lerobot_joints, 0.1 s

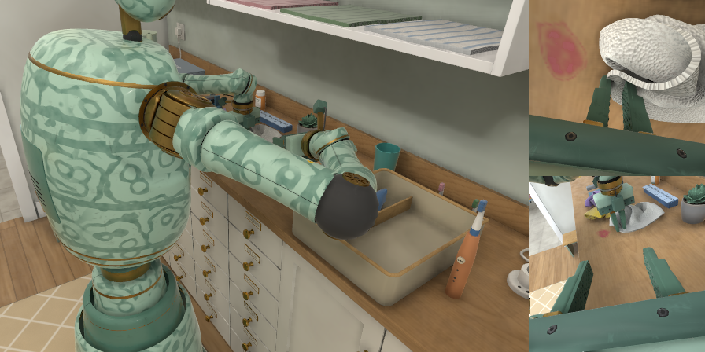R joints 75 75 -80 129 -48 30 -78, 413 -131 173, 19 93 -31, 98 -20 1, 59. L joints 65 38 -63 105 108 -124 15, 479 183 16, 1 -1 -100, 100 7 1, 15. Torso joints 279. Base. Camera -200 -855 600, 52 70 -49, 81 -58 3
{"right_j1.pos": 74.8, "right_j2.pos": 75.4, "right_j3.pos": -80.3, "right_j4.pos": 128.5, "right_j5.pos": -47.6, "right_j6.pos": 30.4, "right_j7.pos": -78.0, "right_grip.pos": 54, "left_j1.pos": 65.3, "left_j2.pos": 38.2, "left_j3.pos": -63.1, "left_j4.pos": 105.1, "left_j5.pos": 107.8, "left_j6.pos": -123.5, "left_j7.pos": 15.1, "left_grip.pos": 13, "t1.pos": 278.6, "forward.pos": 0.0, "left.pos": 0.0, "turn_left.pos": 0.0}

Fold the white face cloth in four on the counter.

{"right_j1.pos": 74.9, "right_j2.pos": 75.4, "right_j3.pos": -80.3, "right_j4.pos": 128.5, "right_j5.pos": -47.6, "right_j6.pos": 30.5, "right_j7.pos": -77.9, "right_grip.pos": 54, "left_j1.pos": 65.3, "left_j2.pos": 38.1, "left_j3.pos": -63.4, "left_j4.pos": 104.9, "left_j5.pos": 108.2, "left_j6.pos": -123.7, "left_j7.pos": 15.3, "left_grip.pos": 9, "t1.pos": 278.4, "forward.pos": 0.0, "left.pos": 0.0, "turn_left.pos": 0.0}
